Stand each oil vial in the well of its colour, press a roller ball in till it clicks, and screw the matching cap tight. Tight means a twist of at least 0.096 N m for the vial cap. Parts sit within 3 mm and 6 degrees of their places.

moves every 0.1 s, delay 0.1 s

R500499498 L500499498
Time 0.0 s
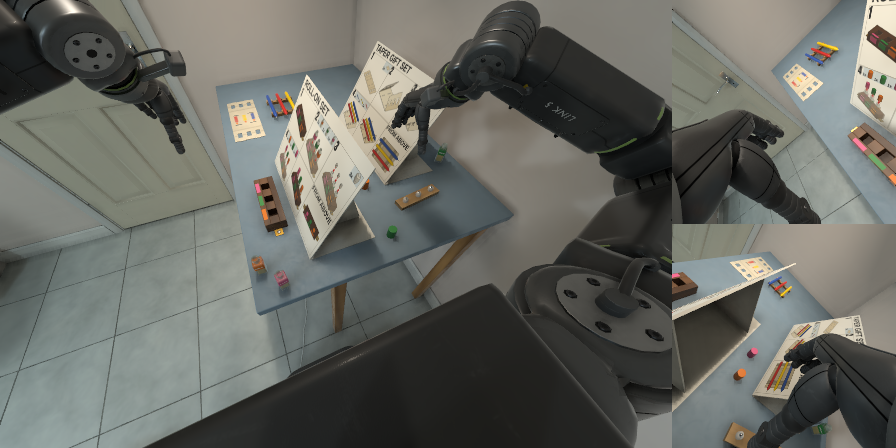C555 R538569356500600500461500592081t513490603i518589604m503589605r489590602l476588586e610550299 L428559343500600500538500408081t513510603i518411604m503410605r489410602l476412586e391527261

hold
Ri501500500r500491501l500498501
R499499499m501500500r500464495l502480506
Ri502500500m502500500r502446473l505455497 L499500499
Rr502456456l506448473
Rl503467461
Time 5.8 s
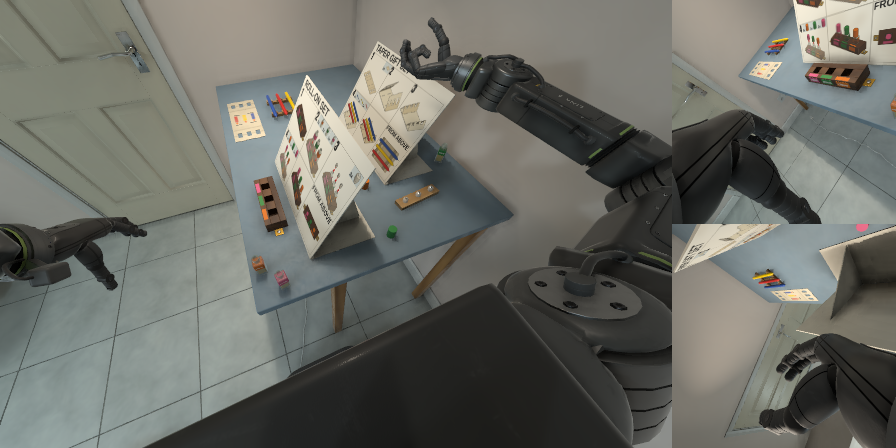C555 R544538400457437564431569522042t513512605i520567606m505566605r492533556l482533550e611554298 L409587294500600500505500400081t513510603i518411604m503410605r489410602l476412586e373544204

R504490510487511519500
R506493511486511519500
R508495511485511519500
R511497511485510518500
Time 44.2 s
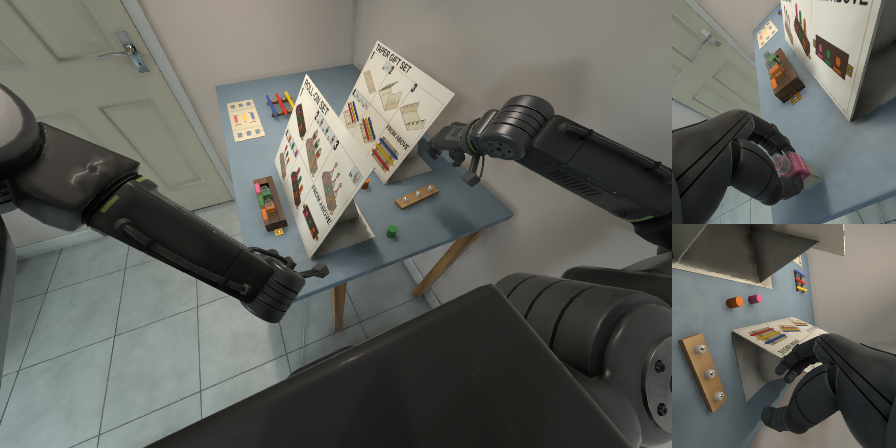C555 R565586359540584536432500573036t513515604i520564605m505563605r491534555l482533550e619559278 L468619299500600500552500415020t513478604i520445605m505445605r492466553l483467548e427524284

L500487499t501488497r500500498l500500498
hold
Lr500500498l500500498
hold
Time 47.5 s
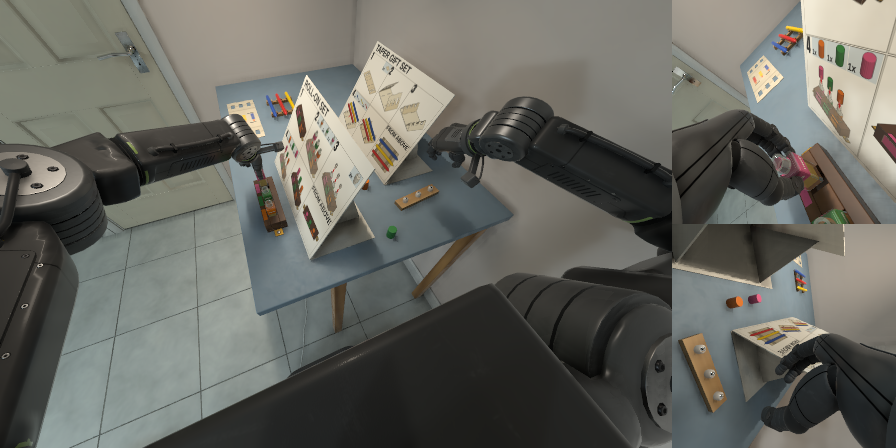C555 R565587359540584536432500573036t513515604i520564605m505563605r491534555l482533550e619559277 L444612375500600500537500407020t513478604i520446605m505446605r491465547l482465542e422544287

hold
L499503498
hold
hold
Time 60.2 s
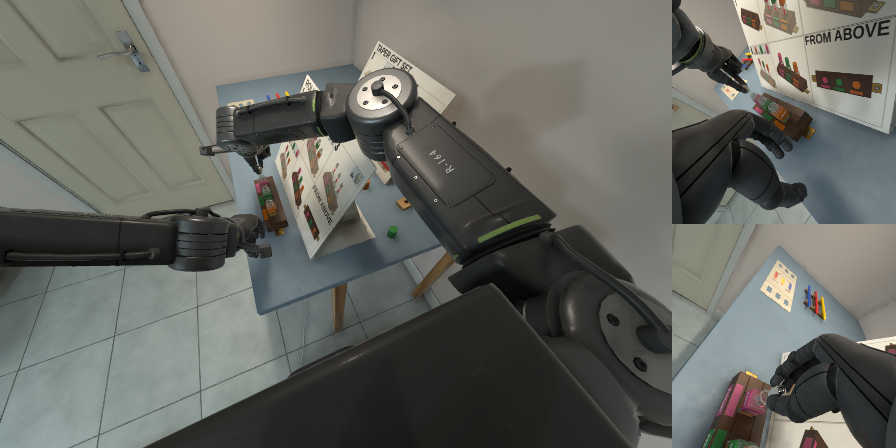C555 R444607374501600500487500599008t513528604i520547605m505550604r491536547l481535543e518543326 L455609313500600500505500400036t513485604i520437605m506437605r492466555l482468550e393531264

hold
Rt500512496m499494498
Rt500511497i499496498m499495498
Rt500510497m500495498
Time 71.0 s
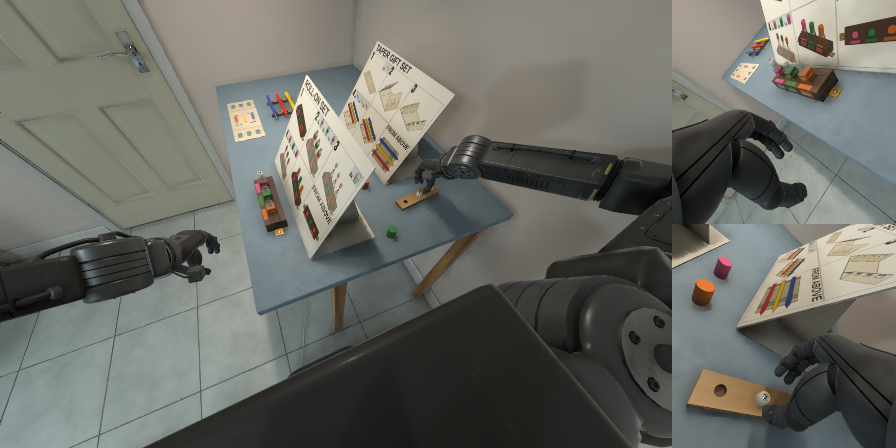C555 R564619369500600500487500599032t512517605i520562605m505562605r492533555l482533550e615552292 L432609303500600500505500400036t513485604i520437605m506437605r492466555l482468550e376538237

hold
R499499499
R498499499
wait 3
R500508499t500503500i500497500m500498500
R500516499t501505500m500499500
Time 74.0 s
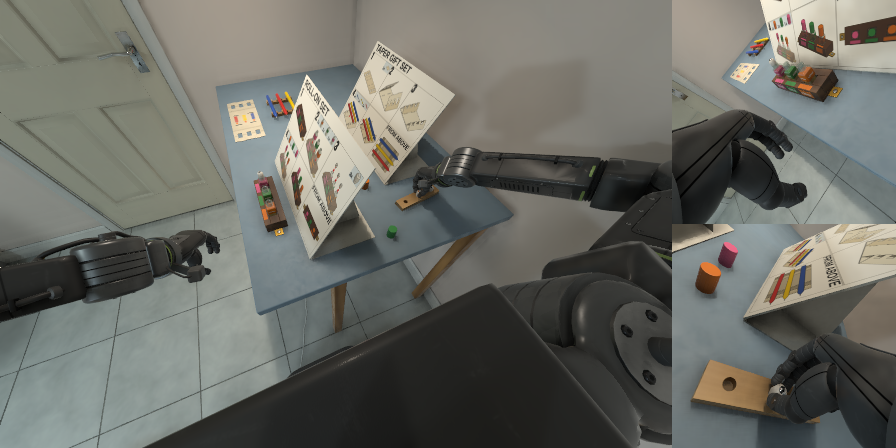C555 R564626369500600500487500599008t514529604i519548605m505550605r492534551l483533547e613551294 L432609303500600500505500400036t513485604i520437605m506437605r492466555l482468550e376538237

R499487499
hold
Rt499514495i499494497r500501498l500501498
R500498499
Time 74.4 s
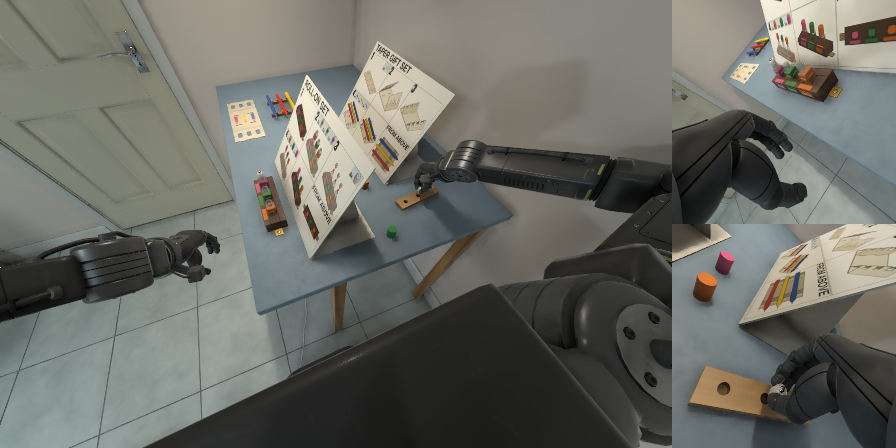C555 R564622370500600500487500599008t514529603i519549605m505550605r492534550l483533545e614552293 L432609304500600500505500400036t513485604i520437605m506437605r492466555l482468550e376538237

hold
hold
R495486499i499496498r499501499l500501500
R489471500
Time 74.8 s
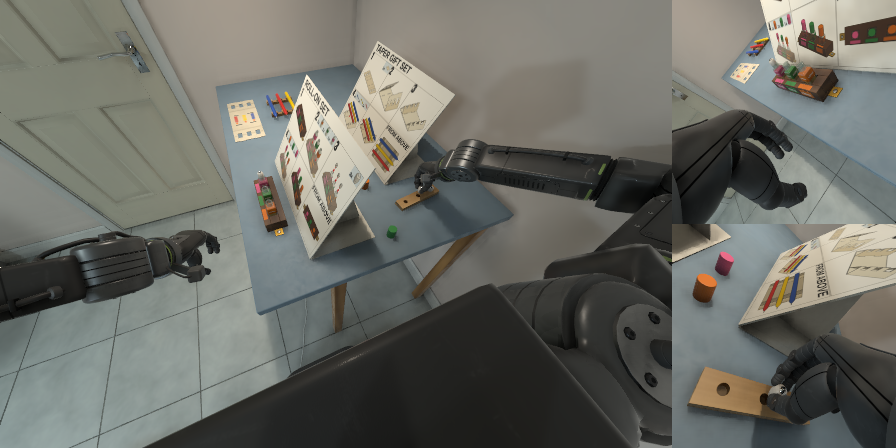C555 R564622370500600500487500599008t513529604i519548604m505550605r492535548l482534543e614552293 L432609303500600500505500400036t513485604i520437605m506437605r492466555l482468550e376538237

R481455502
R474446502
R467441503
R463439503500500499500
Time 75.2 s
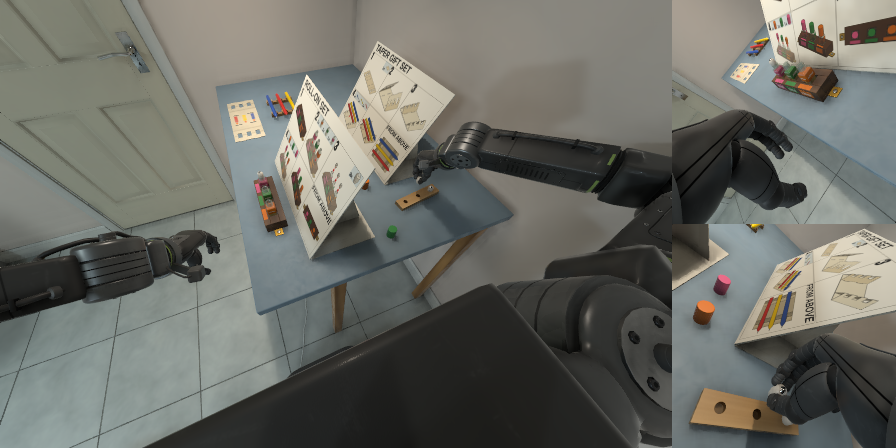C555 R559610370500600500487500599008t513529604i519548603m505550605r491535547l482535543e614550294 L432609303500600500505500400036t513485604i520437605m506437605r492466555l482468550e376538237

R461440504
R459440503
R458442503
R457442502
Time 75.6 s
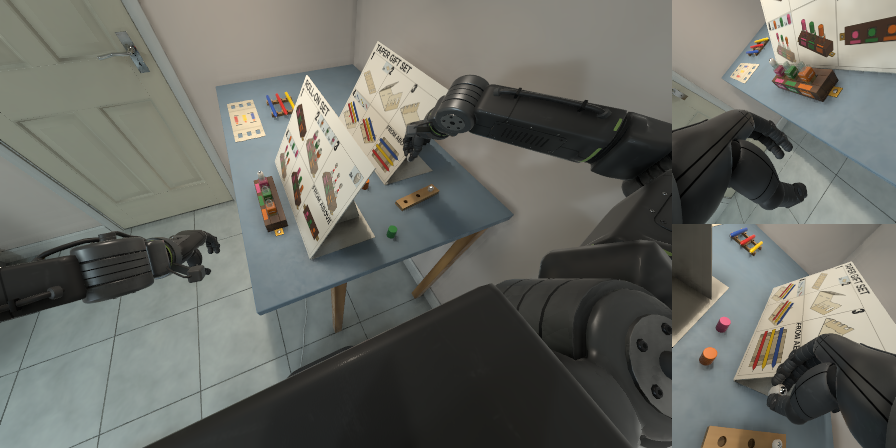C555 R547591372501600500487500599008t513529604i519548603m505550605r491535547l482535543e609545301 L432609303500600500505500400036t513485604i520437605m506437605r492466555l482468550e376538237

R456444502e470468527
R453445501e466463526
R451447501e462454522
R448450500e458447517
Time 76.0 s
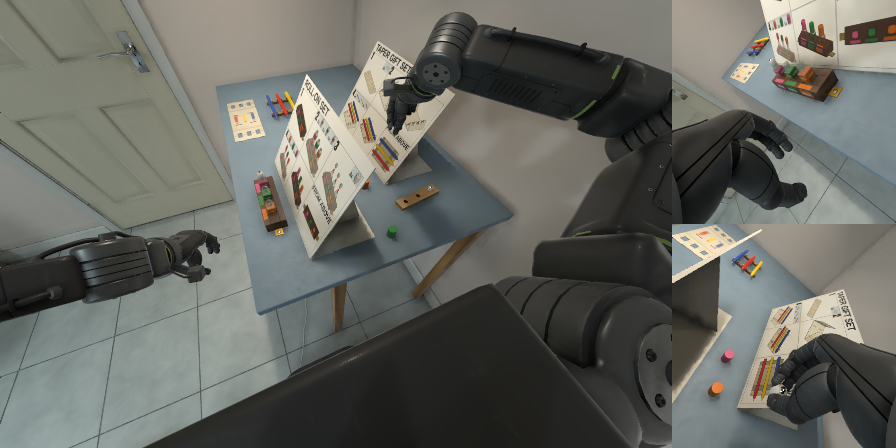C555 R532573373501600500487500599008t513529604i519548603m505550605r491535547l482535543e600535309 L432609303500600500505500400036t513485604i520437605m506437605r492466555l482468550e376538236

R445456498e452443513
R441462496500501500500e448449511
R437473494e444456510
R434486492e441464510
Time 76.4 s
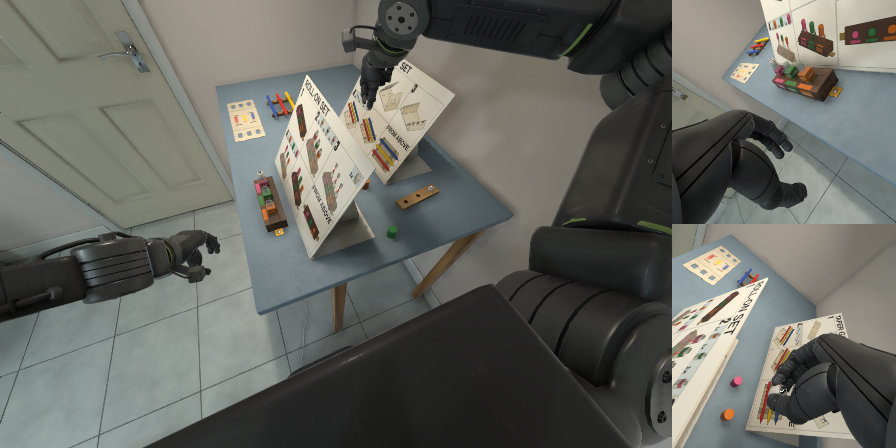C555 R515558373501600499487501599008t513529604i519548603m505550605r491535547l482535543e585518314 L432609303500600500505500400036t513485604i520437605m506437605r492466555l482468550e376538237

R434502490500500500500e441475511
R436516488e443487513
R439529487e446498514
R443538487e448506515
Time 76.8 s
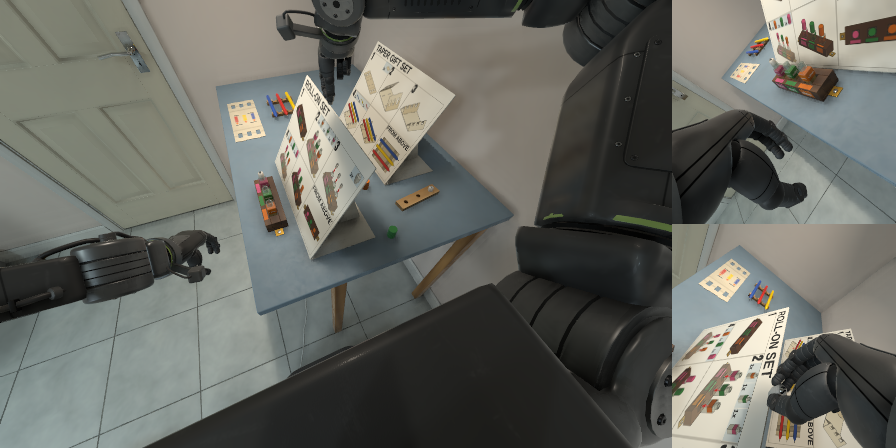C555 R494556370502600499488501599008t513529604i519548603m505550605r491535547l482535543e567508318 L432610303500600500505500400036t513485604i520437605m506437605r492466555l482468550e377538237

R447544488e449512514
R450548488e450516513
R452551489e452524514
R454553489
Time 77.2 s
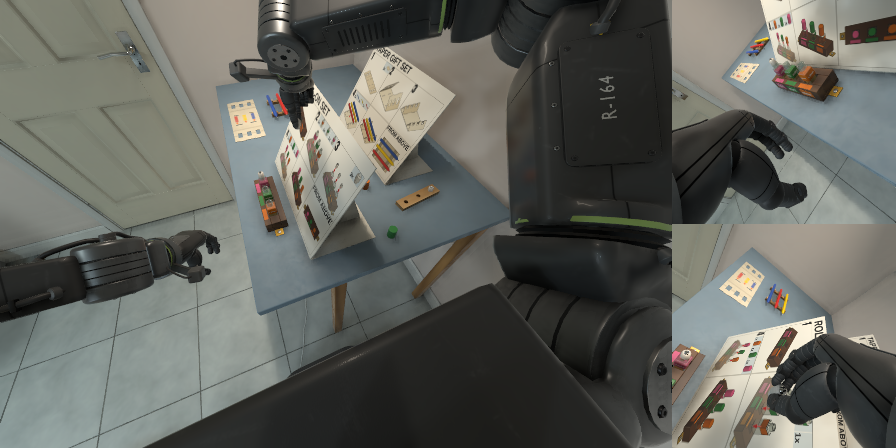C555 R475569367502600499488501599008t513529604i519548603m505550605r491535547l482535543e550510322 L432609303500600500505500400036t513485604i520437605m506437605r492466555l482468550e377538236

R456555490501499501500
R459556490
R461557491t498514495i500496499m499489494r500501500l500500499
R466556492e463544506
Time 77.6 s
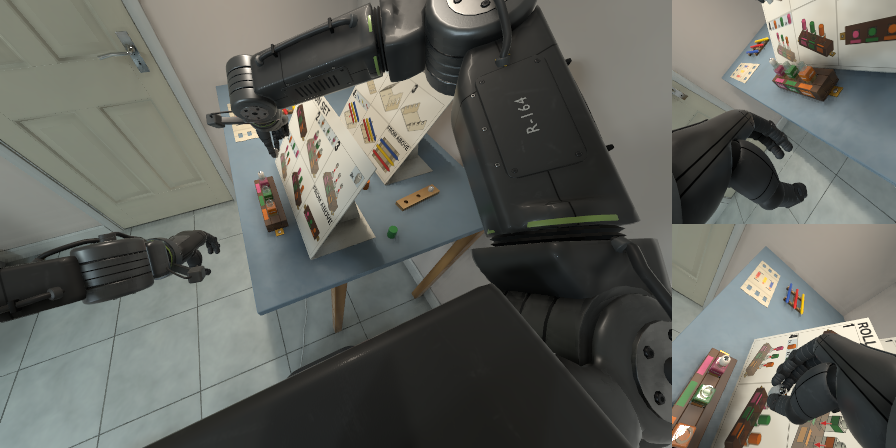C555 R460587363502600499487501599008t513529604i519548603m505550605r491535547l482535543e535520326 L432610303500600500505500400036t513485604i520437605m506437605r492466555l482468550e377538236

R473550493
R482541495501500501500
R491527497
hold
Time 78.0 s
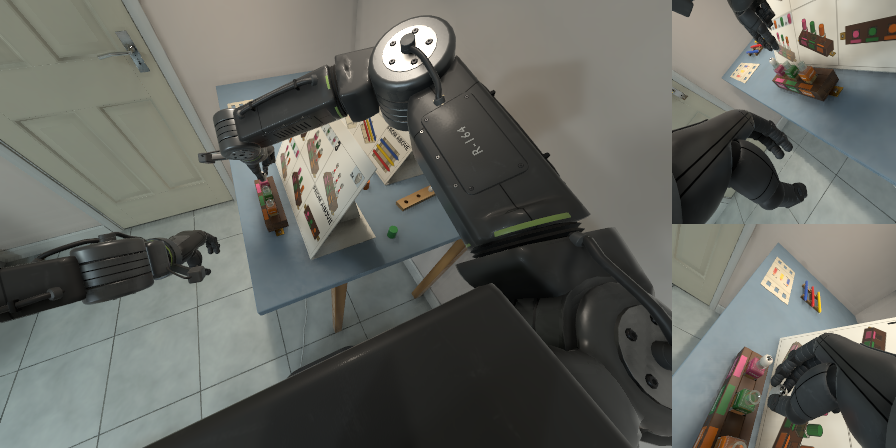C555 R450603361501600499487501599007t513529604i520547603m504550605r491536547l482535542e524532327 L432610303500600500505500400036t513485604i520437605m506437605r492466555l482468550e377538236

hold
hold
hold
hold
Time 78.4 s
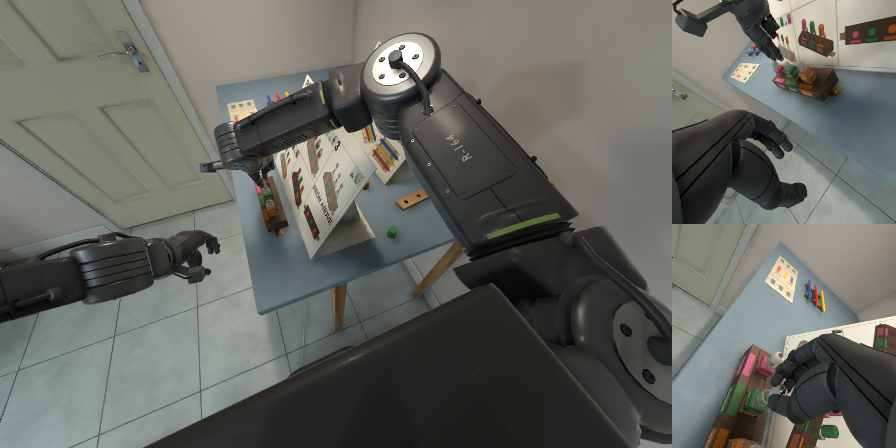C555 R449607361501600500487500599007t512529604i520547603m504550605r491536547l482535542e522534327 L432610303500600500505500400036t513485604i520437605m506437605r492466555l482468550e377538236

hold
hold
R503499500
hold
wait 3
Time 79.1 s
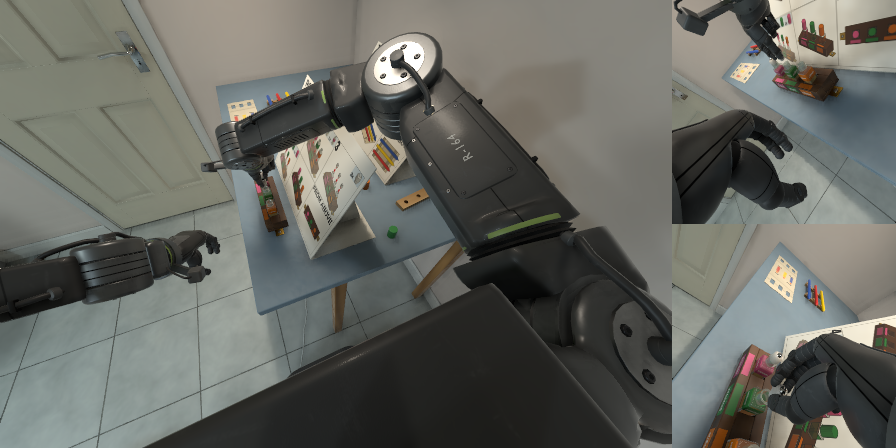C555 R449607361501600500487500599007t512529604i520547603m504550605r491536547l482535542e523534327 L432610303500600500505500400036t513485604i520437605m506437605r492466555l482468550e377538236

R501503499
R500507499e500509501
R500509499e501513502
R501509500e502516503
R501508500
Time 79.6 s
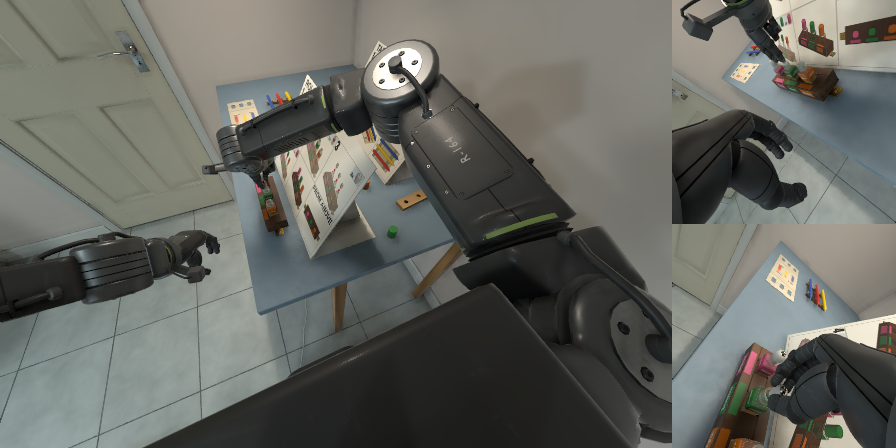C555 R449609361501600500487500599007t512529604i520547603m504550605r491536547l482535542e523536327 L432609303500600500505500400036t513485604i520437605m506437605r492466555l482468550e377538236

R502507500
R501505499
hold
R501503499500500501500
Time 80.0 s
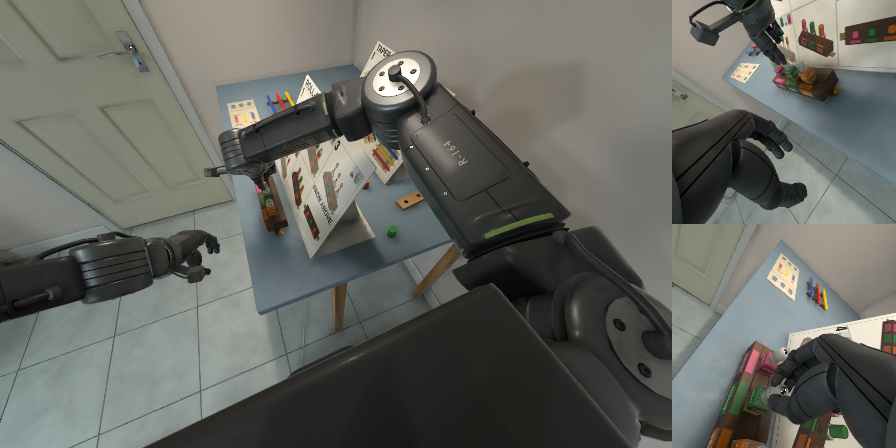C555 R449611362501600500487500599007t512529604i520547603m504550604r491536547l482535542e523539328 L432609303500600500505500400036t513485604i520437605m506437605r492466555l482468550e377538237

hold
hold
hold
R502505499
R501507499
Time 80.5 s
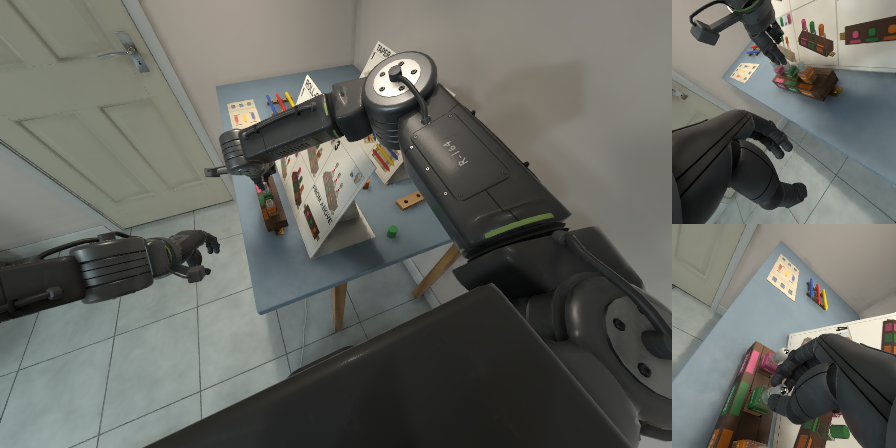C555 R449611362500600500487500599007t512529604i520547603m504550604r491536547l482535542e523539328 L432609303500600500505500400036t513485604i520437605m506437605r492466555l482468550e377538237

R501508499
R501509499
hold
hold
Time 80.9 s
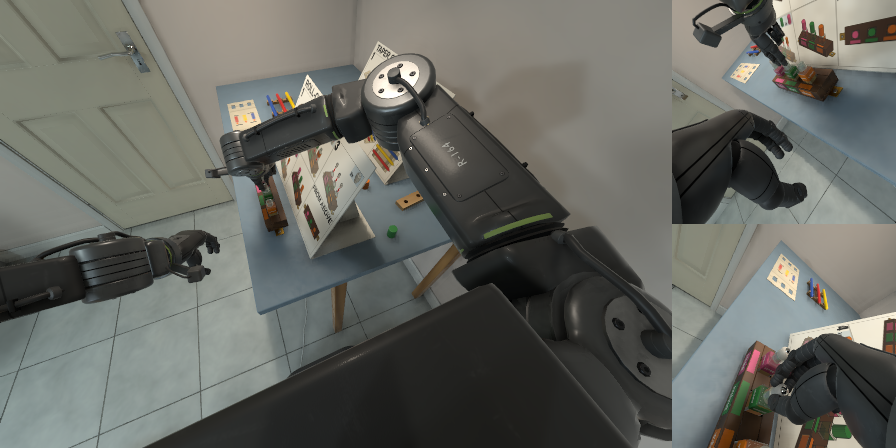C555 R449611362500600501487499599007t512529604i520546603m504550603r491536547l482535542e523540329 L432609304500600500505500400036t513485604i520437605m506437605r492466555l482468550e377538237

hold
Rt500515495i499498499m501491497
hold
hold
R501503499t499508498i499498500m500495499
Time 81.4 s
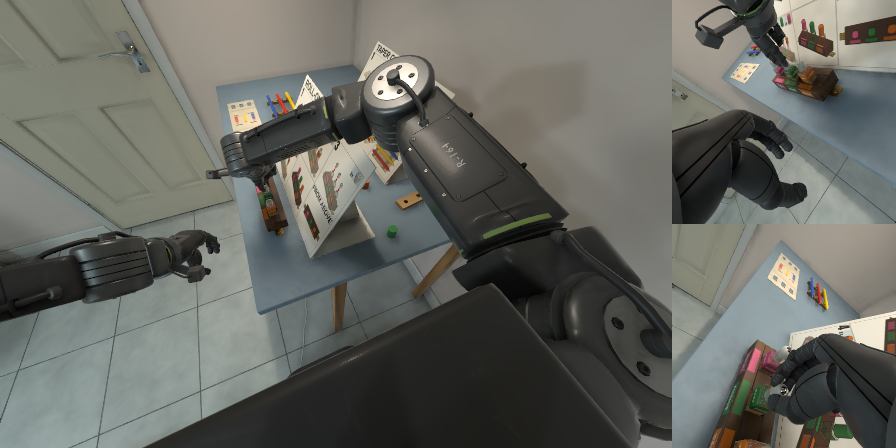C555 R449612362500600501487499599007t513529604i520547603m505550603r491536547l482535542e523540329 L432609304500600500505500400036t513485604i520437605m506437605r492466555l482468550e377538237

R501500499t499500500i500499500m499500500
Rt500499500i500501500m499501500
R502499499t500499500i500502500m499501500
R503494499t500498500i500503500m500502500
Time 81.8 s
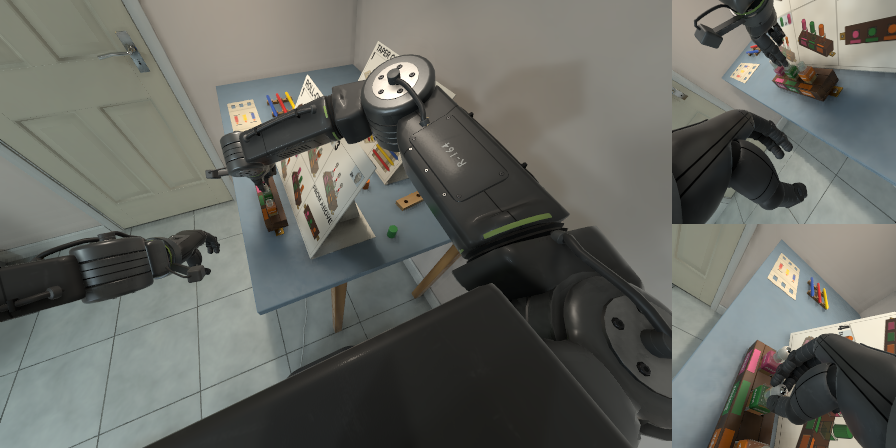C555 R449612362500600500487500599009t513527604i520547604m504551604r491536547l482535542e523540328 L432609303500600500505500400036t513485604i520437605m506437605r492466555l482468550e377538237

R504488499i500503500m500503500
R503488500t500498500
Rm500501500
Rt500498500i500503501m500501501r500498502l501498502
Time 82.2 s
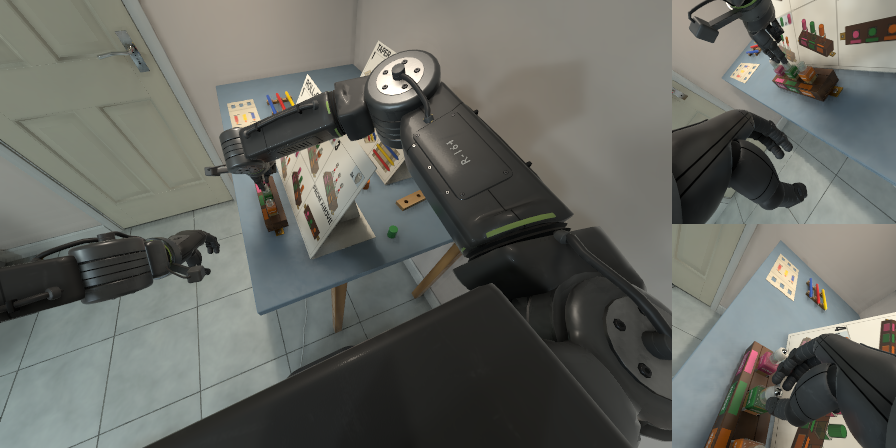C555 R450609361500600500487500599014t513525604i520551603m504553603r491536547l482535542e524539328 L432609303500600500505500400036t513485604i520437605m506437605r492466555l482468550e377538236

Ri500504501m501502501r500499502l500499504
Rt500498500i500504501m501502501r500498505
Ri500503501m501502501l500500505
Rt500505500i500498501m500497501r500499506l501499505
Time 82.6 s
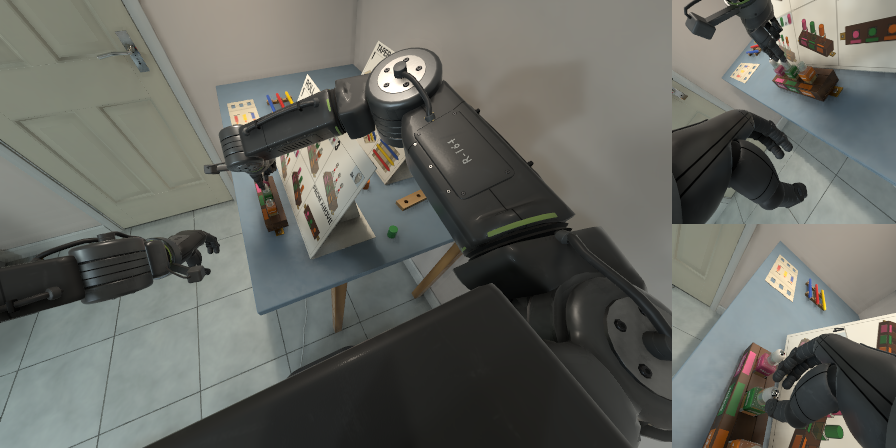C555 R450609362500600500487500599019t513523604i520554604m505555604r491535550l482533546e524538328 L432609303500600500505500400036t513485604i520437605m506437605r492466555l482468550e377538236

Rt500505501
Rt500504500i500495500m500495500
R501501499t500504500i500495500m500495500
R501502499t500505498i500497499m500497499l500500499
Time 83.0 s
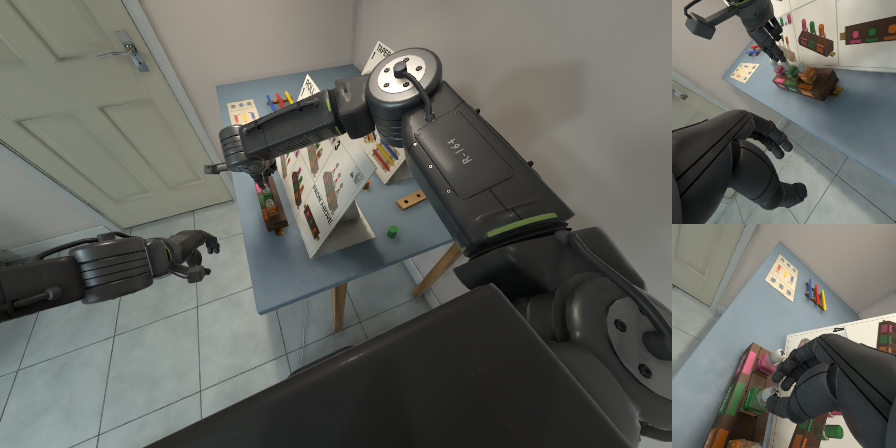C555 R450609362500600500487500599013t513527605i520552605m505552605r492534556l482532550e524538328 L432609303500600500505500400036t513485604i520437605m506437605r492466555l482468550e377538236

R501503499t501516494i499493497m500493496r500500498l500500498
R502504499t500499500i500499500m500499500r500500499l500501500
R502506499t500504499i500498500m500496499l500501500
R502508499m500495499r500500499l500500499
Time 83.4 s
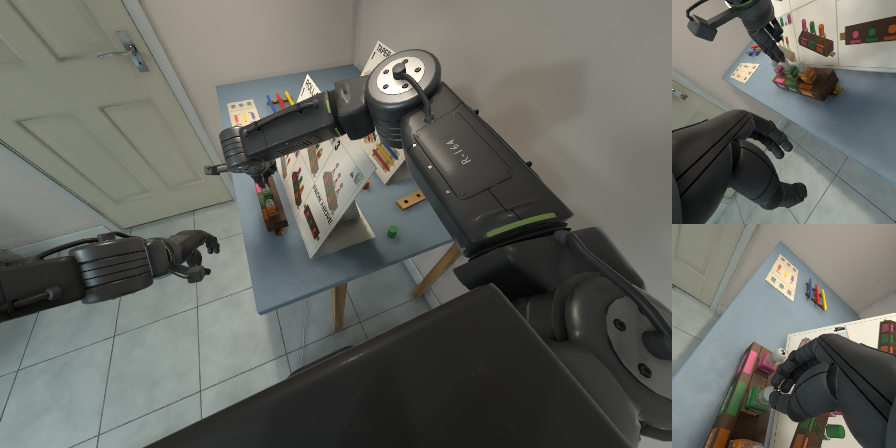C555 R449609362500600500487500599005t513531603i520548604m505550605r492534554l482533549e524539329 L432609303500600500505500400036t513485604i520437605m506437605r492466555l482468550e377538236

R501509500m500496499
R501510500
Rr500501499l501500499
hold
